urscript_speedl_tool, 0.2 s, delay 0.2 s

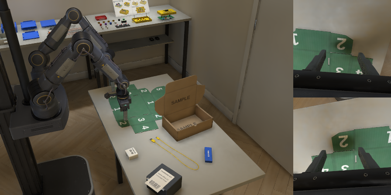R -151 1009 1367, -2 100 5, -30 -6 95, 75. L -250 1008 1675, 2 100 -5, -31 5 95, 75. Base. Camera 1085, -1 55 84, 100 2 0

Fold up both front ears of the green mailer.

speedl(in_tool([0.003, -0.005, 0.094, 0.00, 0.00, 0.00]), a=5) # right
rq_move(81) # right
speedl(in_tool([0.000, 0.007, 0.092, 0.00, 0.00, 0.00]), a=5) # left
rq_move(81) # left
set_base([0.000, 0.000, 0.00])
